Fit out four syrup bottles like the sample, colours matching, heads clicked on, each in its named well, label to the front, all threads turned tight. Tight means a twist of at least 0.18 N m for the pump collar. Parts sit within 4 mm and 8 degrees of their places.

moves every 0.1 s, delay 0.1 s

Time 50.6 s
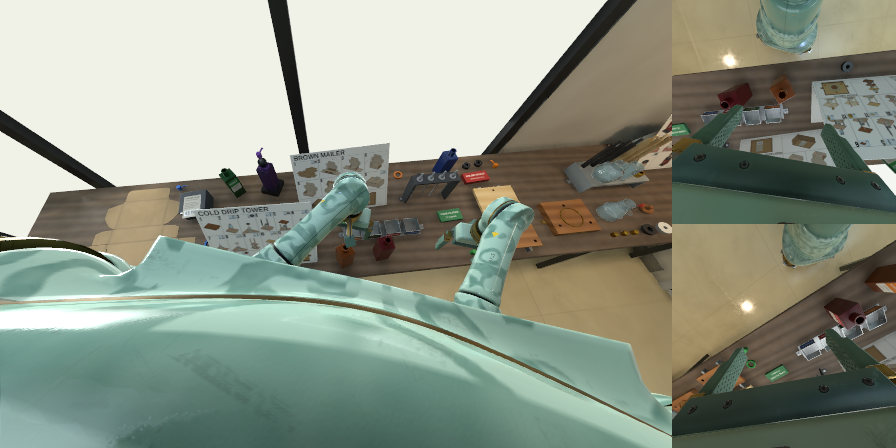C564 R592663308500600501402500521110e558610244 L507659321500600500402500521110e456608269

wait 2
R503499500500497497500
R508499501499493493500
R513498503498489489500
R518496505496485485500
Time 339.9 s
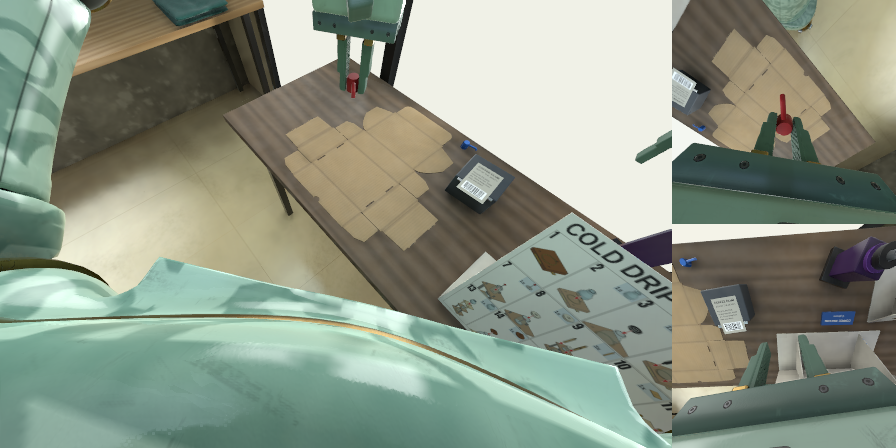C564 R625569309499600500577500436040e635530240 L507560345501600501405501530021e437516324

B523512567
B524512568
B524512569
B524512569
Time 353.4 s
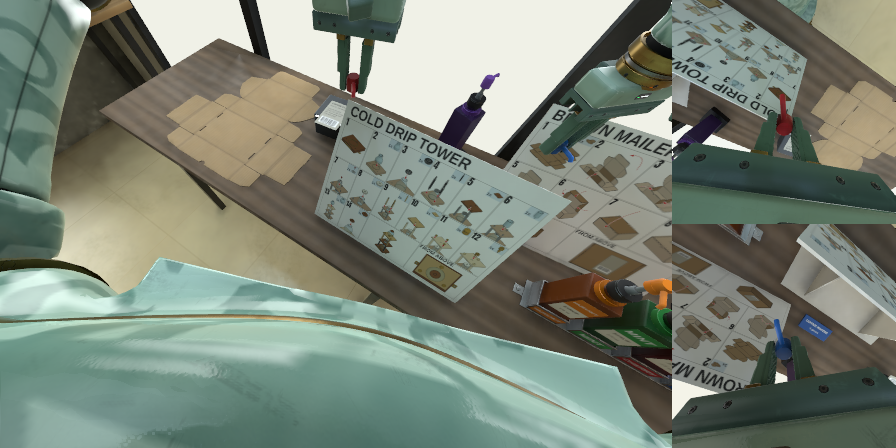C564 R597577325500600500402500482021e628526260 L507560344501600500405501530021e438515324

B500452443
B500448439
B499446436
B499445434
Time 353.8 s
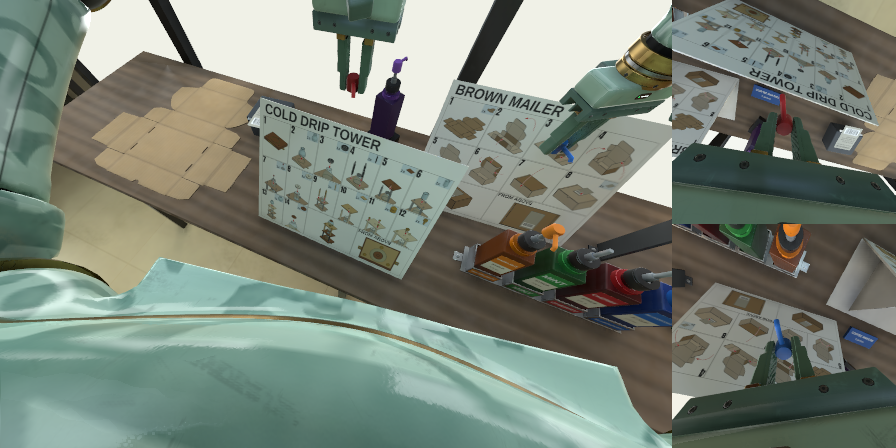C564 R596577325500600500402499482021e623526263 L507560344501600500405501530021e432515323

B499444433
B499445434
B500446436
B500448438
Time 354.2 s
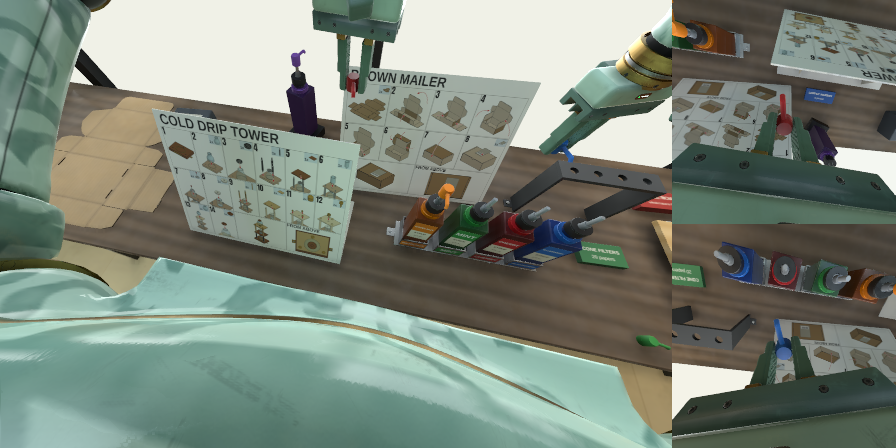C564 R596577325499600500402499482021e627526260 L507560344501600500405501530021e437515324

B500451441
B500454446
B500459452
B500465458
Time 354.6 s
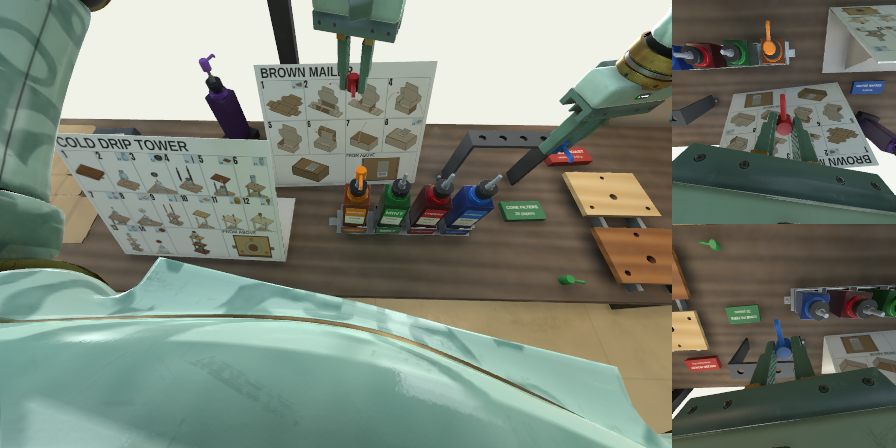C564 R596577325499600500402499482021e624526262 L506560345501600500405501530021e433515323

B500471465
B500477473
B501484481
B501491489
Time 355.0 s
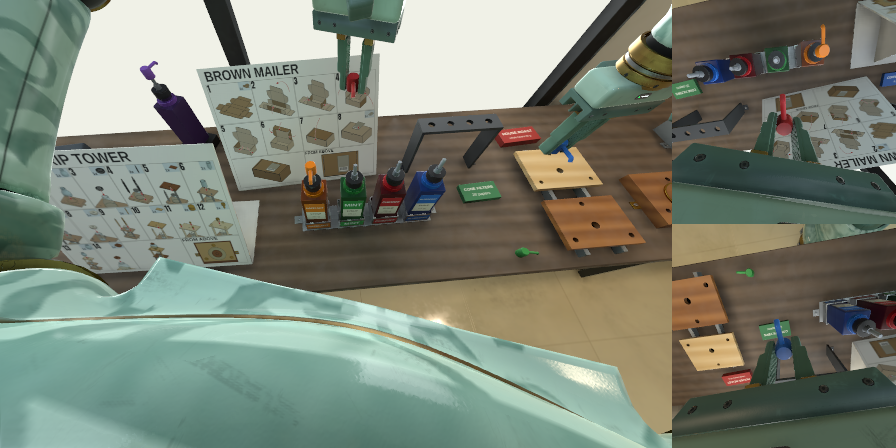C564 R596577325499600500402499482021e626526261 L506560345501600501405501530021e435515324

hold
hold
hold
hold
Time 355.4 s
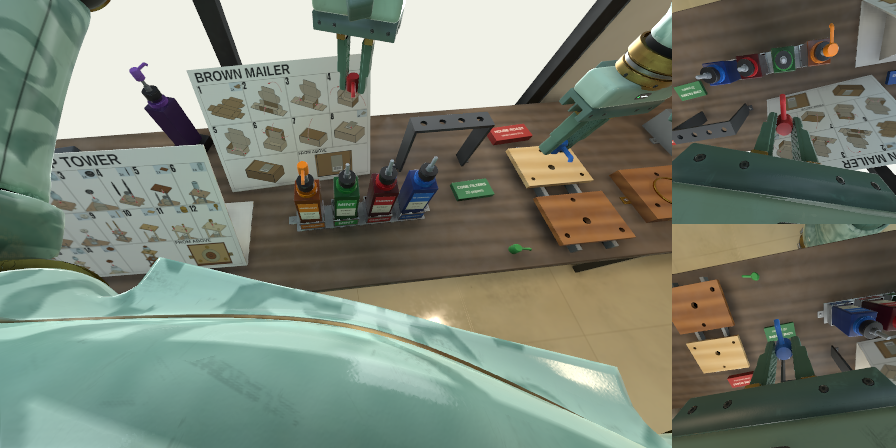C564 R596577325500600500402500482021e628526260 L507560345501600500405501530021e438515324

hold
L515500489500499500500
L529501479500497500500
L538506474501497500500
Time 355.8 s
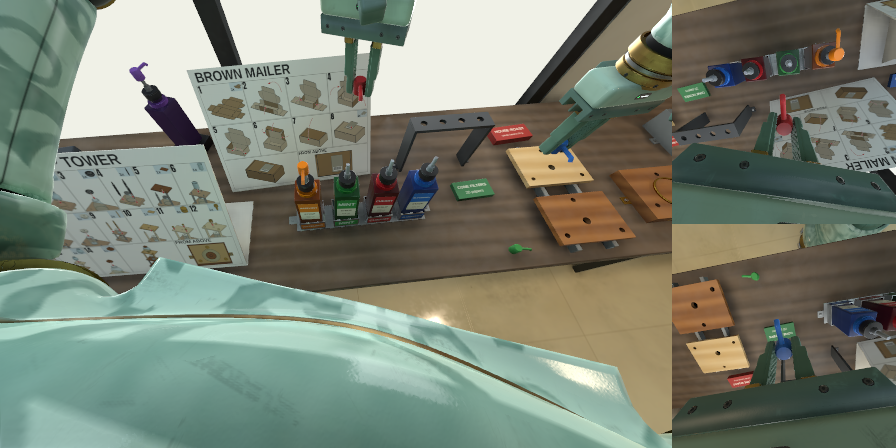C564 R597577325500600500402500482021e628526260 L511560341501600500404501529021e440515324

L540513473500497500500
L533525476500496499500
L525534482500496499500
L515534489
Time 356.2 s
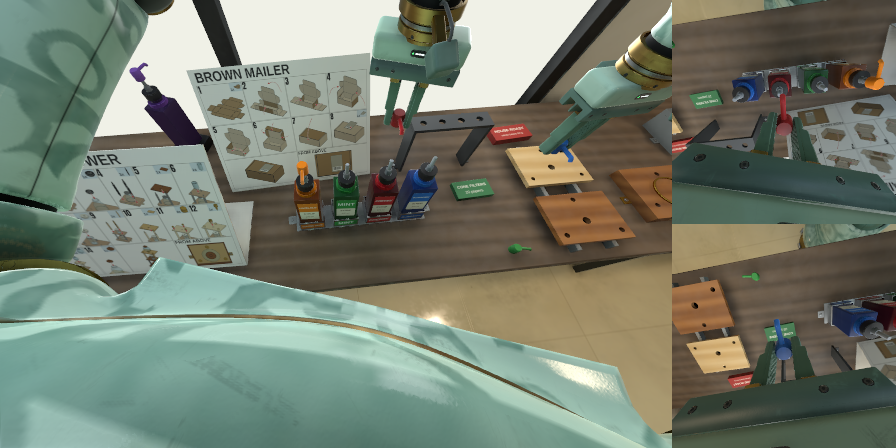C564 R596577325499600500402500482021e627526260 L527569331501600501403500523021e453516323

L507529494500499499500e504523503
L502518497
L500507499
hold
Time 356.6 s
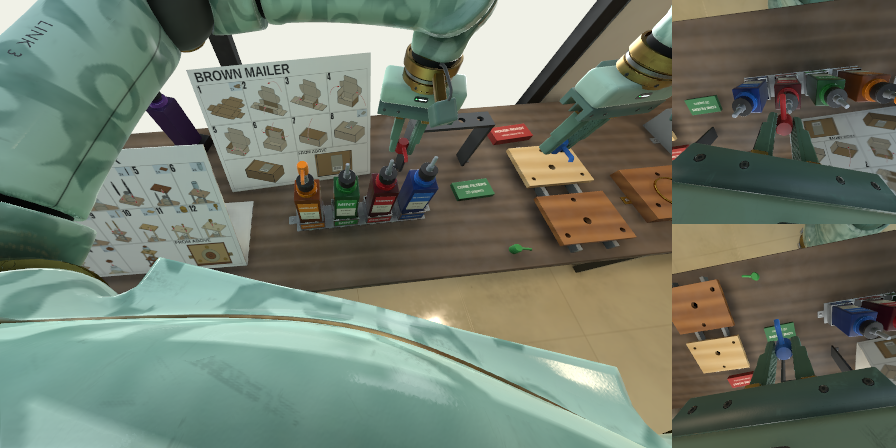C564 R596576325499600500402499482021e627526260 L530579329501600500402501521021e457524324

L499500499
hold
hold
L496506500500499500500
L493511500500498500500
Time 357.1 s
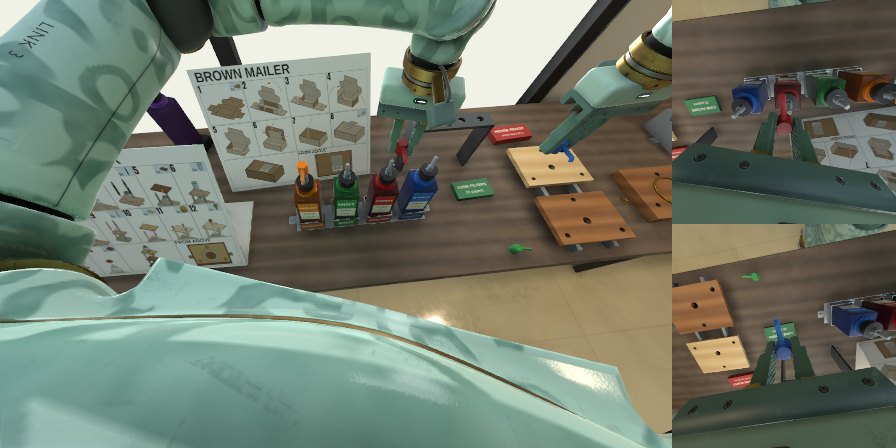C564 R596576325500600500402500482021e627526260 L530580329501600500402501521021e457524324

L494512500
L497510500
L500507499
L500505499
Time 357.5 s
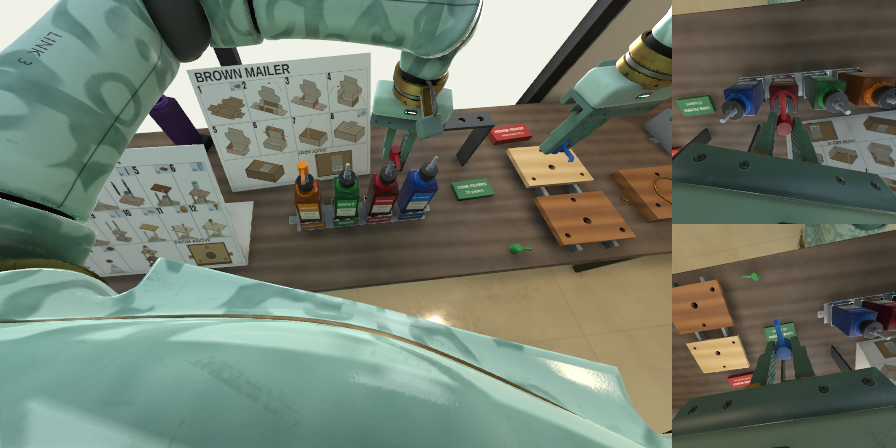C564 R596576325500600500402500482021e627526260 L528585329501600500402501520021e455527325

L500506499
L500506499
L500503499
hold
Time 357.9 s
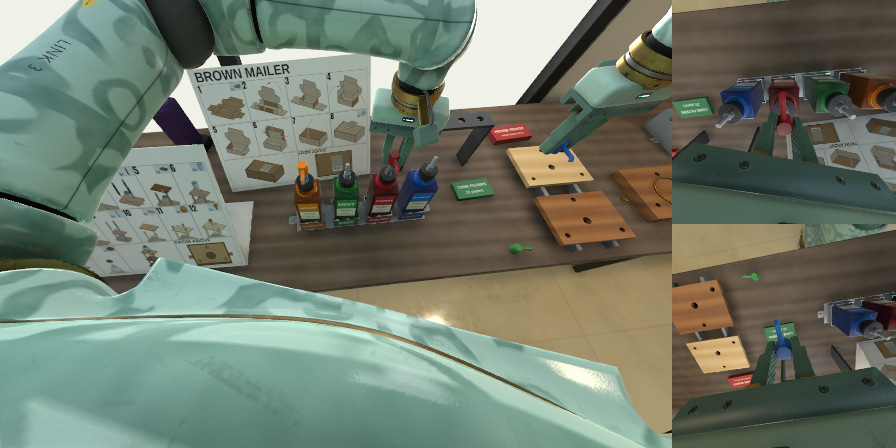C564 R596576325500600500402500482021e627526260 L528587329501600500402501520021e456529325

hold
L500503499
L500506499
L500507499
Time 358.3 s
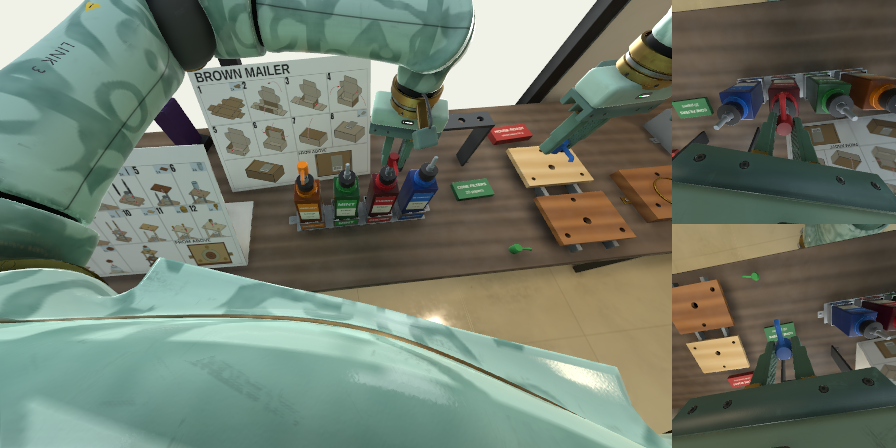C564 R596576325500600500402500482021e627526260 L528589329501600500402501520021e456529325

L500509499
L500511500
L500512499
L500513499
L500512499
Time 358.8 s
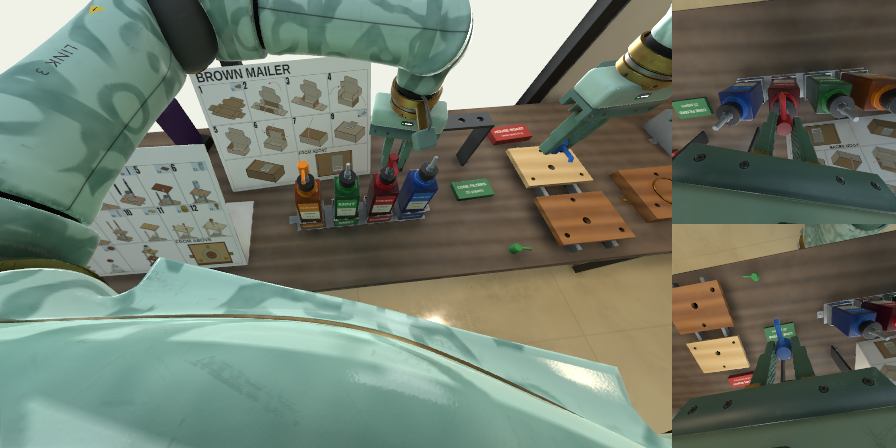C564 R597576325500600500402500482021e627526260 L528589329501600501402501520021e456530325

L500508499
L500503499
L500498499
L500494499
L500493499
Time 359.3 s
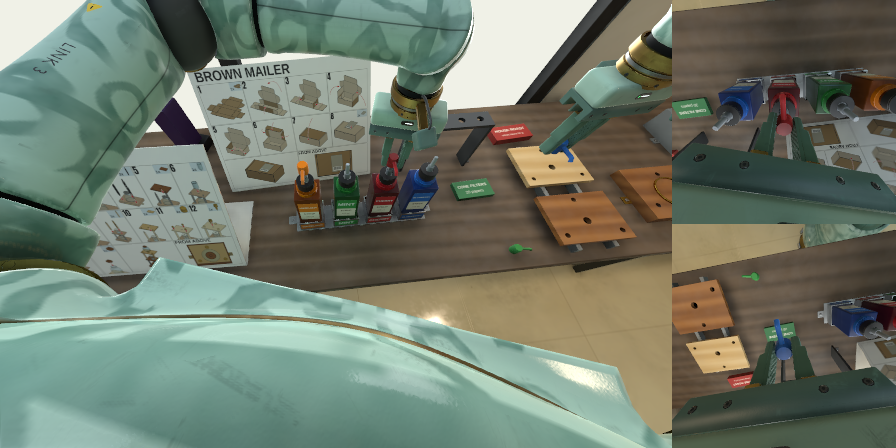C564 R596577325499600500402499482021e627526260 L528589329501600500402501520021e456529325

hold
hold
hold
L500500499
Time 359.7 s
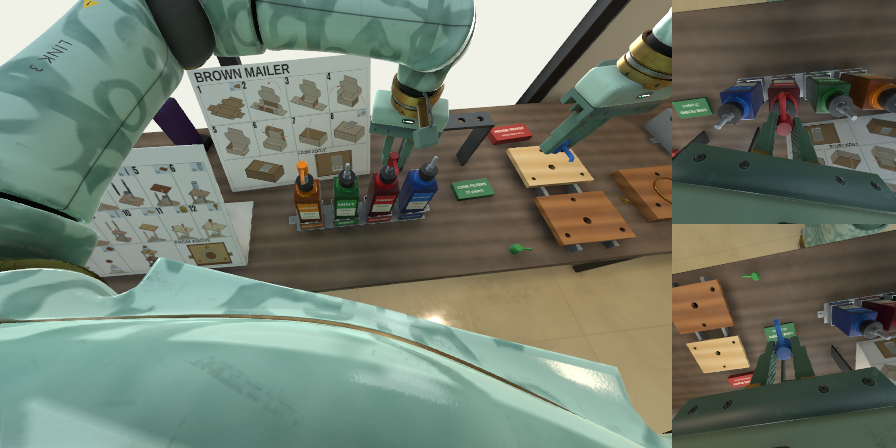C564 R596576325500600500402500482021e627526260 L528588329501600500402501520021e455529325

L500502499
L500501499
L500499499500500500515
hold
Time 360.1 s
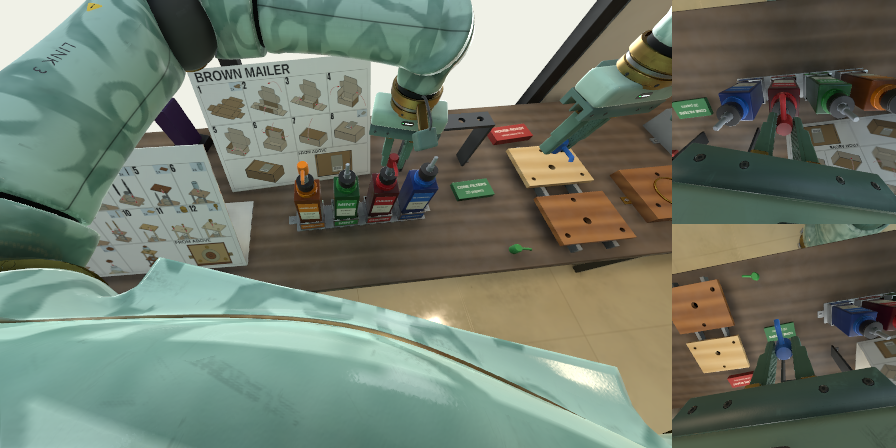C564 R596576325500600500402500482021e627526260 L528589329501600500402501520035e456529325

hold
hold
L499498500
L500486499
L502473499
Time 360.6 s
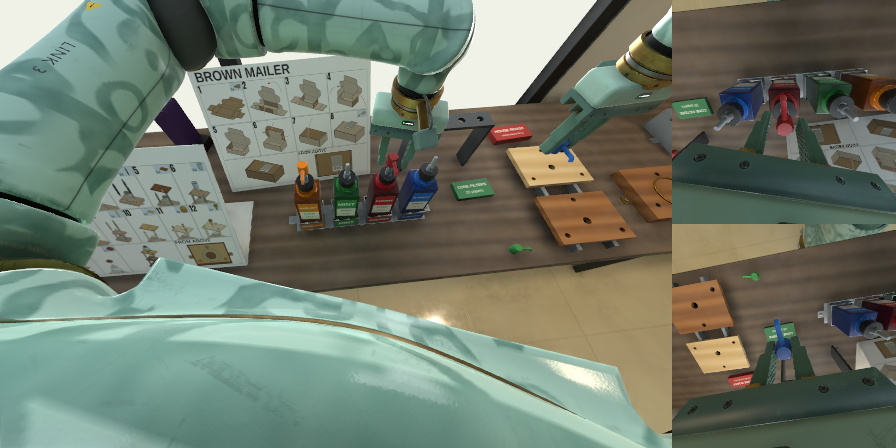C564 R596577325500600500402499482021e627526260 L528588329501600500402501520036e456529325

L506474499
L511480499500501500518
L519486501
L527491502
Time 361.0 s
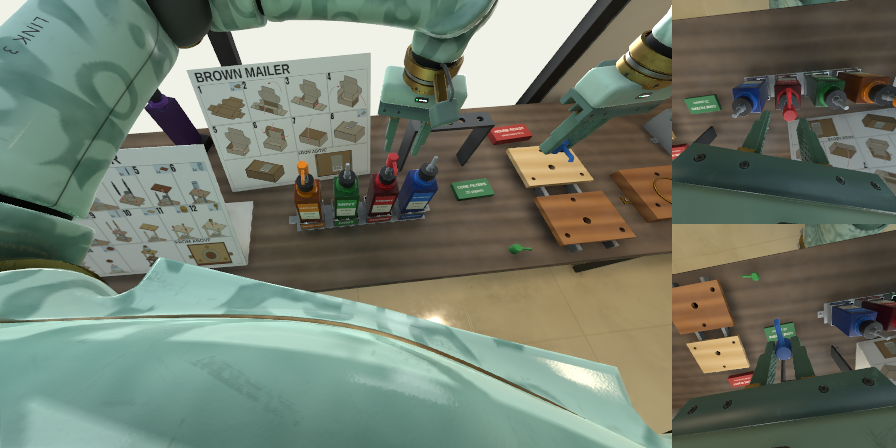C564 R596576325500600500402500482021e627526260 L531578328501600500402501520053e458522324

L533498502
L534506502
L528514501
L519520501
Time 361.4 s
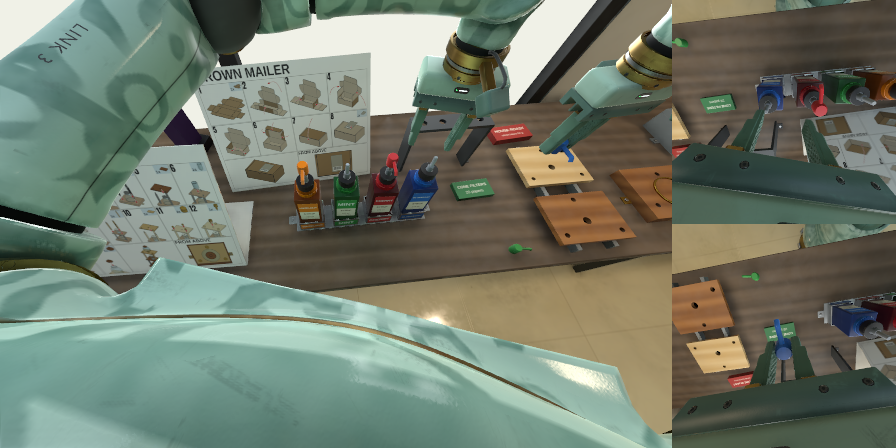C564 R596577325500600500402500482021e627526260 L544577330501600500402501521054e473523319

L511524501
L505525500
L502516499
hold
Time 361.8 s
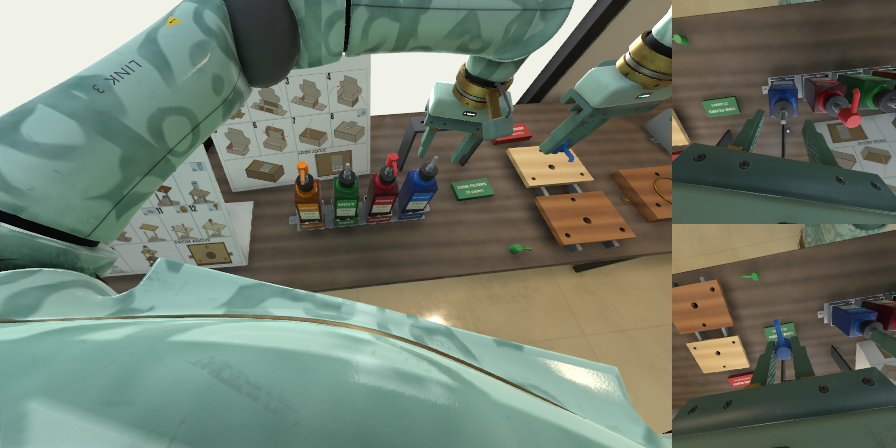C564 R596576325500600500402500482021e627526260 L550587330501600500402501521054e479530316

hold
hold
L499510502
L499521504
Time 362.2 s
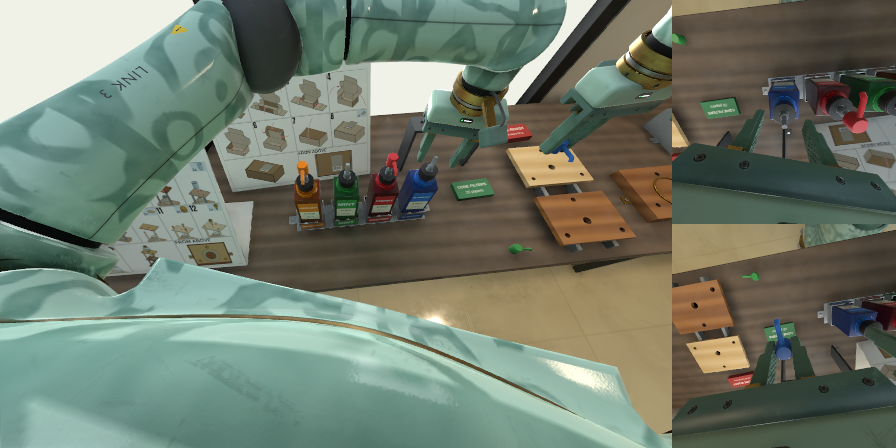C564 R596576325500600500402500482021e627526260 L550588330501600500402501521054e479531316

L499523503
L500520501
L500514499
L500507499
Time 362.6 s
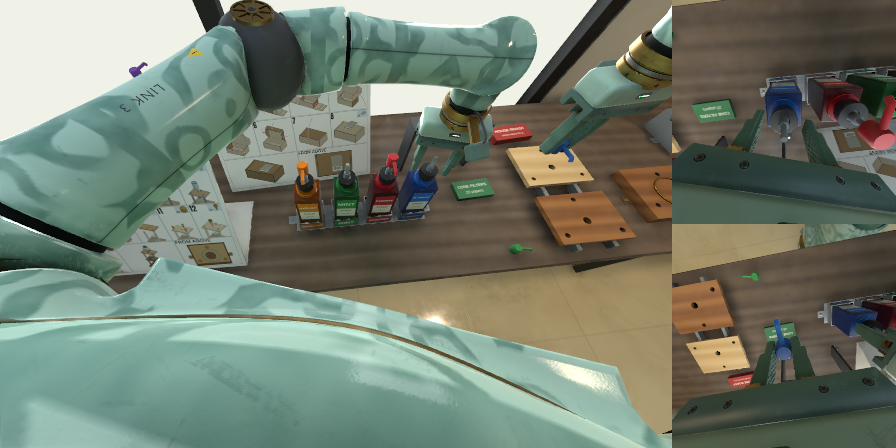C564 R596577325500600500402499482021e627526260 L550598331501600500402501521054e480536316

hold
L499500500
L499500499500500500480
hold
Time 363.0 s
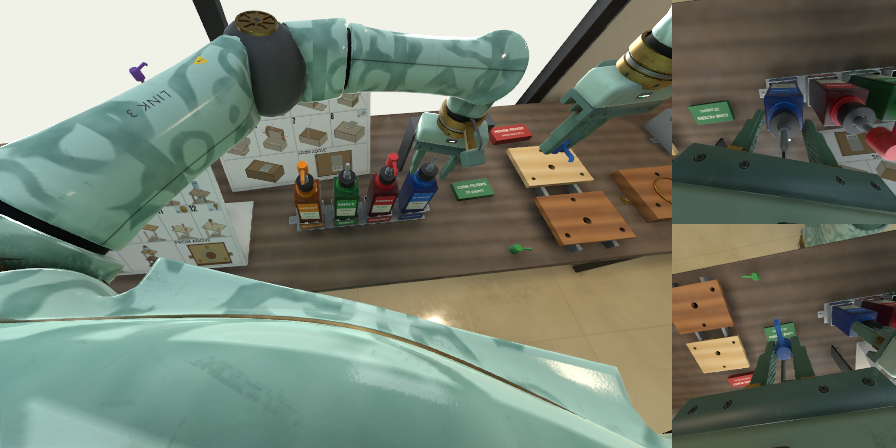C564 R596576325499600500402499482021e627526260 L550600331501600500402501521054e479538316

hold
hold
L500499500500503500500
L500500500500516500496
